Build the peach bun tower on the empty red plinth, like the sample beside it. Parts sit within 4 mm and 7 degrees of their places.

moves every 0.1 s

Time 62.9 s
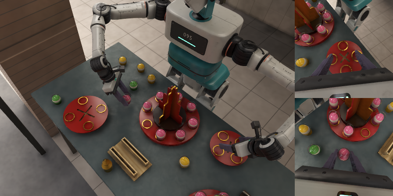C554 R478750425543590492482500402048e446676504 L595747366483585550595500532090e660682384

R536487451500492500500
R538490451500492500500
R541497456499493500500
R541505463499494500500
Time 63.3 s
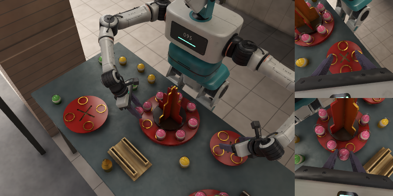C554 R495746403544590498494500400048e458676479 L595747366483585550595500532090e660682384

R528512477
R514517489499499500500
R504512496
hold
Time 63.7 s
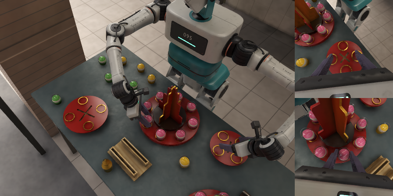C554 R504751397544590499498500400048e464680471 L595747366483585550595500532090e660682384

hold
hold
R499506501
R498510501
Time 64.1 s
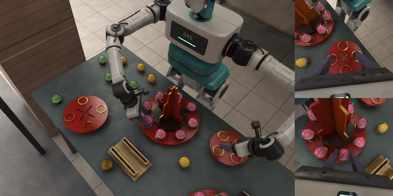C554 R503752397544590498498499400048e464680471 L595747366483585550595500532090e660682384

R499510501
R499507500500500500516
R500504500
hold
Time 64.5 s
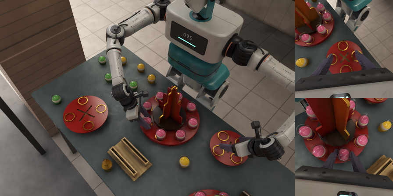C554 R503756397544590498498499400063e464682471 L595747366483585550595500532090e660682384

hold
hold
hold
R496489500500501500500
R489480501500503500500
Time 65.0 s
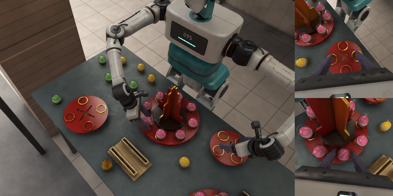C554 R502754397544590498497499400064e463681472 L595747366483585550595500532090e660682384

R473481502500509500500e489486512
R458486502500515499540
R450490504500519498540
R448493506500522498540
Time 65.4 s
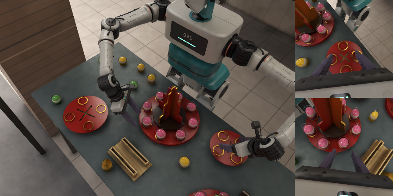C554 R486747398544589489476500403064e457677480 L595747366483585550595500532090e660682384

R448495508500524498540
R448497509499525498540
R448499508499526499532
R448500508499526499500
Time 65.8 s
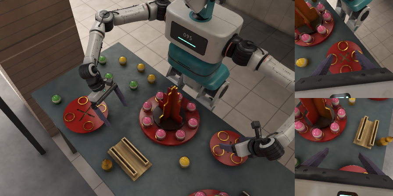C554 R463746402539588472441500419128e449677494 L595747366483585550595500532090e660682384

R447500509498525498500e490497528
R446501509498525498500
R446502508498525499500
R448503508498523499500
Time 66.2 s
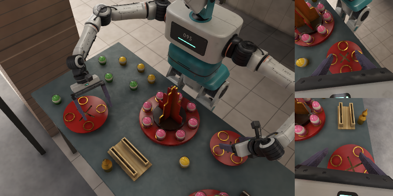C554 R439746406527586456415500448128e445676506 L595747366483585550595500532090e660683384

R456503508499519500500
R467503506499515500500
R483502503499508500500
R495501501
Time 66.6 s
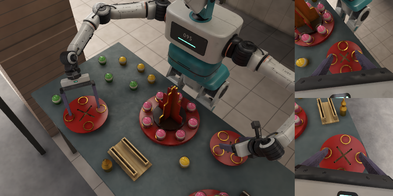C554 R424747409517585450405500468128e444678510 L595747366483585550595500532090e660683384

hold
hold
hold
R500500500
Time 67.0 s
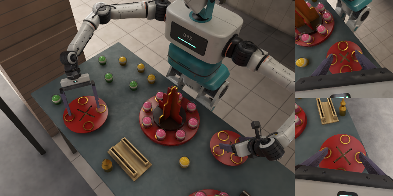C554 R424747409517585450405500468128e444678510 L595747366483585550595500532090e660683384

R500506500
R501518500
R501520499
R500510500
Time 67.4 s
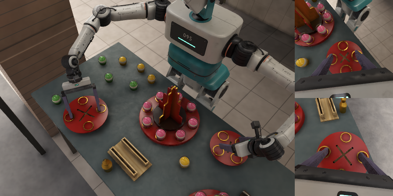C554 R424753409517585450405500468128e444680509 L595747366483585550595500532090e660683384

hold
hold
R500502500500500500472
hold
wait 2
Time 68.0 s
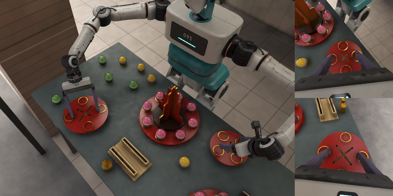C554 R424753408517584449405500468116e444681509 L595747366483585550595500532090e660683384

hold
L500500500
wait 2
R504488501
R510473501500501500500
R524461500499503500500
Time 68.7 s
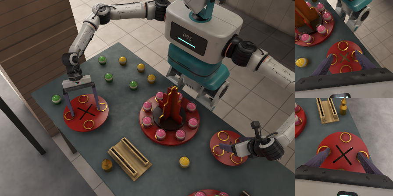C554 R426748409516585449405500469116e444677511 L595747366483585550595500532090e660683384

R539458501499505500500e500468520
R546458501499506500500e502467519
R548460501498506499500e504470515
R548462500498506498500
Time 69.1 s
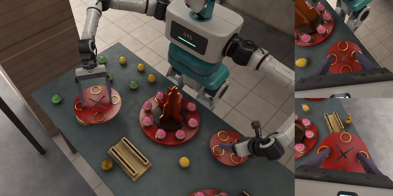C554 R445729409511583446402499478116e445663520 L595747366483585550595500532090e660682384

R548461500499507498500
R548461500499507499500
R548462499498506499500
R548462499498506499500
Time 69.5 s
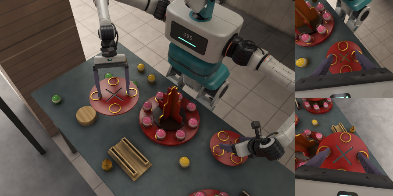C554 R464714409507582443401499487116e449650521 L595747366483585550595500532090e660682384

R548462498499506499500e518466491
R550463498499506499500e522464489
R551466498500505500500
R554472498499504500500
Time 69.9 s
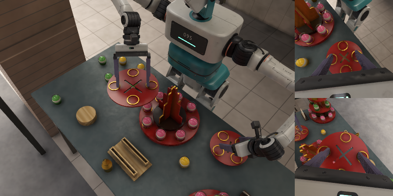C554 R489696408501581442400499498116e459635516 L595747366483585550595500532090e660682384

R557478498499503499500
R559485498501502499500
R560492497502502499500e537474474
R557498497503501500500
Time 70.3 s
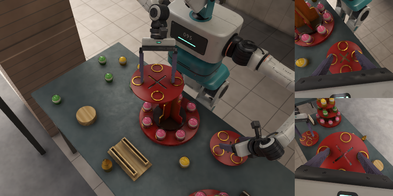C554 R515689406498582443400500503116e473623506 L595747366483585550595500532090e660682384

R550503499504500500500
R531511500503500499500
R512516500
R502512500
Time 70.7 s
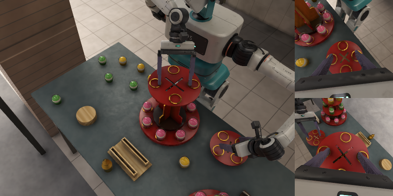C554 R530693406498584446400500503116e483619497 L595747366483585550595500532090e660682384

hold
hold
hold
R499501500501500500500
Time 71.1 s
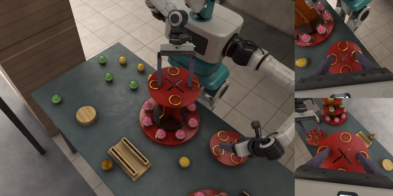C554 R530695406499584446400500503116e482619497 L595747366483585550595500532090e660682384

R499503500
R499504500
R500504500
R500504500
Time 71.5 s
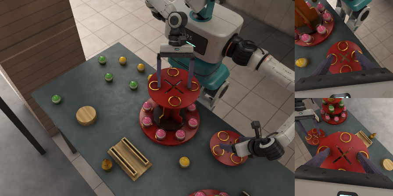C554 R529697406499585447400500503116e482620496 L595747366483585550595500532090e660682384

R500504500
hold
hold
hold
R500510500
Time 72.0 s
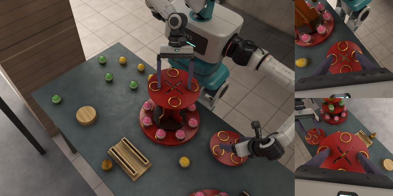C554 R529698406499585447400500503116e482620496 L595747366483585550595500532090e660682384

R500521500
R500526501
R501526501
R500527501e507501491
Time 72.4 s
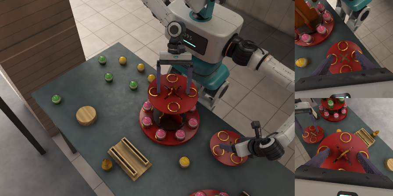C554 R529708406499585447400500503116e483621492 L595747366483585550595500532090e660682384

R500527500
R500526500
R500526500
R500526501
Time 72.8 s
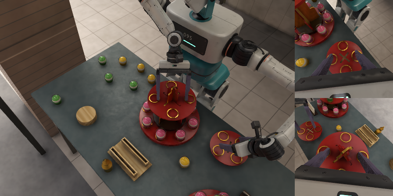C554 R529719406499585447400500503116e486622487 L595747366483585550595500532090e660682384

R500526501
R500526500e508506485
R500526500e508507485
R500523501
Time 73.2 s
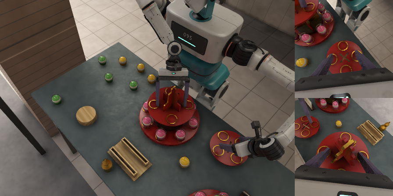C554 R529733406499585447400500503116e489625480 L595747366483585550595500532090e660682384

R500517501
R500509500
hold
hold
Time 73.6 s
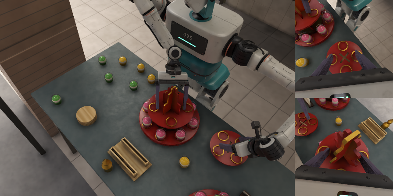C554 R529737406498585447400500503116e489628477 L595747366483585550595500532090e660682384

hold
R500500500500500500512
hold
hold
hold
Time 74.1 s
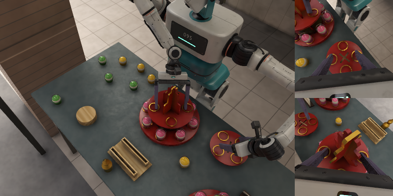C554 R529737406498585447400500503128e489628477 L595747366483585550595500532090e660682384

hold
hold
R500490504500498500500
R498481510501495500500
R493485525503487500500e483486531
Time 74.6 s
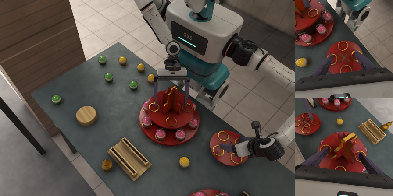C554 R529733408500585447400500499128e488625482 L595747366483585550595500532090e660682384

R486493539504480501460e472491540
R477497542503479501460e461500547
R471499540503479501460e446518551
R466504538502478501500e435540555
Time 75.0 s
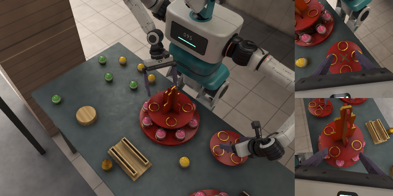C554 R518731427517587454407499464122e470627502 L595747366483585550595500532090e660682384

R461511538502478501500e435560560
R458517538503478501460e449565561
R458521538503477501481
R457523537503477502500
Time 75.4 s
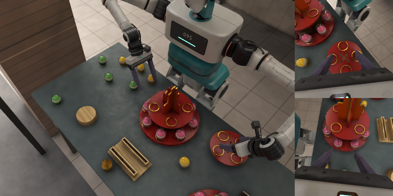C554 R500738444530588464424500434080e448652529 L595747366483585550595500532090e660682384

R457524537502477502500
R461521533502479502500e497534534
R468518528502483502500
R479512518502489502500
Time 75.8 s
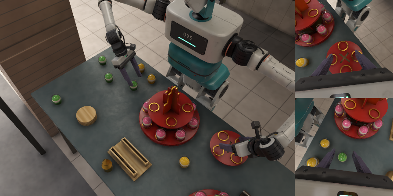C554 R485746458537589475446499416070e447667545 L595747366483585550595500532090e660682384

hold
R498501501501499501500
hold
hold
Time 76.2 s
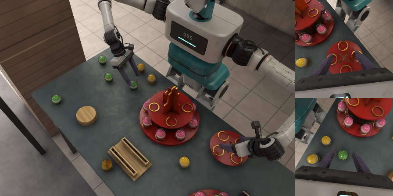C554 R484747458537590477448500414070e447668546 L595747366483585550595500532090e660682384

R499509500
R499523500
R500531500
R500531500
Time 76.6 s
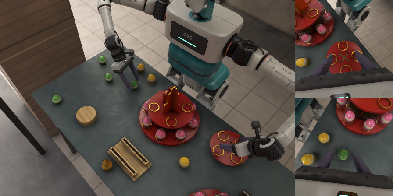C554 R484757458537590477448500414070e446671544 L595747366483585550595500532090e660682384

R499522500e498513496
R499509500e499508500
Re500503501
R500500500500500500476
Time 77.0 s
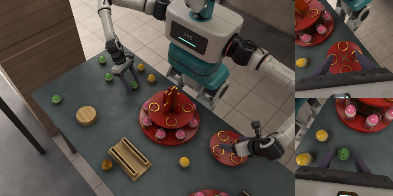C554 R484761458537590477448500414070e445674543 L595747366483585550595500532090e660682384

hold
hold
hold
hold
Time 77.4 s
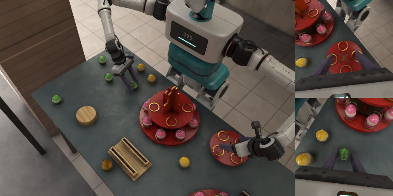C554 R484761458537590478448500414049e445674543 L595747366483585550595500532090e660682384

hold
hold
R500499500500500500497
hold
R500500500
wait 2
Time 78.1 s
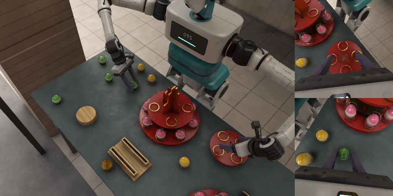C554 R484761458537590478448500414049e445674543 L595747366483585550595500532090e660682384

R503491498500501500500
R507477495500502500500
R520467488500503500500
R535463478500506500500
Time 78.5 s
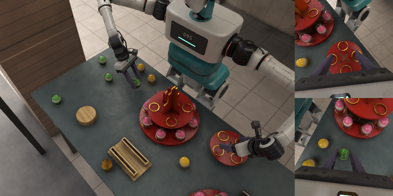C554 R488753456537590476446500416049e445671542 L595747366483585550595500532090e660682384

R545462472500507500500e499472464
R548463470500508500500e503466455
R549466470500508500500e508465451
R550469468500508499500e514466448
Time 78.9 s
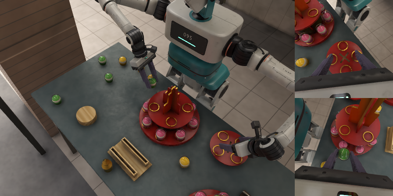C554 R511735441532591472435500424049e447657522 L595747366483585550595500532090e660682384

R550474466500508499500e521468445
R549481465499508499500e526472445
R538494472499506499500e523482457
R522507483e514494473
